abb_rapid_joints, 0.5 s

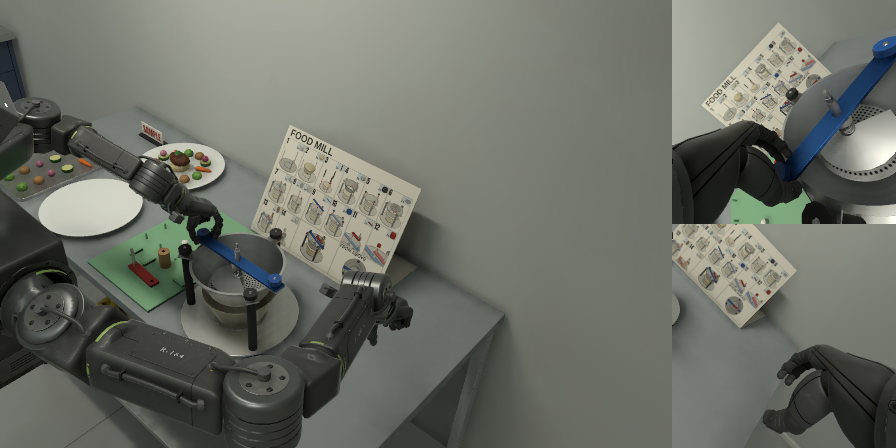R joints 114 79 -123 99 81 -44 20, 535 -418 212, 0 0 -100, 100 9 0, 40, tips 13 13 104, 20 65 105, 5 66 105, -8 34 55, -18 33 50. L joints 87 36 -99 115 46 -71 79, 513 59 177, 0 0 -100, -99 17 0, 29, tips 12 -19 104, 20 -60 105, 5 -61 105, -8 -34 55, -18 -33 50. Torso joints 840. Base. Camera -152 -850 1063, 62 50 -60, 66 -75 5
T_ROB_R: MoveAbsJ [113.9,78.6,-123.0,99.3,81.1,-44.2,20.0], vmax, fine, tool0;
T_ROB_R: g_MoveTo 40.0;
T_ROB_R: Set_thumb [12.8,13.0,104.2];
T_ROB_R: Set_index [20.2,65.3,105.2];
T_ROB_R: Set_middle [5.0,66.0,105.4];
T_ROB_R: Set_ring [-8.3,34.0,55.5];
T_ROB_R: Set_little [-18.3,33.2,49.7];
T_ROB_L: MoveAbsJ [86.9,35.9,-98.6,114.9,46.2,-71.2,79.3], vmax, fine, tool0;
T_ROB_L: g_MoveTo 29.1;
T_ROB_L: Set_thumb [12.1,-19.0,104.4];
T_ROB_L: Set_index [19.9,-60.2,105.4];
T_ROB_L: Set_middle [5.1,-61.1,105.4];
T_ROB_L: Set_ring [-8.2,-34.1,54.9];
T_ROB_L: Set_little [-17.9,-32.5,49.5];
Set_torso [839.8];
Set_base [0.0,0.0,0.0];

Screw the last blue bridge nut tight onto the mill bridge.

T_ROB_R: MoveAbsJ [113.8,78.3,-123.0,99.1,81.2,-44.2,20.0], vmax, fine, tool0;
T_ROB_R: g_MoveTo 40.3;
T_ROB_R: Set_thumb [12.9,12.8,104.2];
T_ROB_R: Set_middle [4.9,66.0,105.4];
T_ROB_R: Set_ring [-8.3,34.0,55.6];
T_ROB_R: Set_little [-18.2,33.2,49.8];
T_ROB_L: MoveAbsJ [86.8,41.6,-98.6,115.4,46.9,-67.8,75.0], vmax, fine, tool0;
T_ROB_L: g_MoveTo 27.7;
T_ROB_L: Set_thumb [12.2,-18.9,104.3];
T_ROB_L: Set_index [19.9,-59.2,105.4];
T_ROB_L: Set_middle [5.6,-58.7,105.3];
T_ROB_L: Set_ring [-8.2,-34.1,54.7];
T_ROB_L: Set_little [-17.7,-32.5,49.2];
Set_base [-0.1,-0.1,0.0];
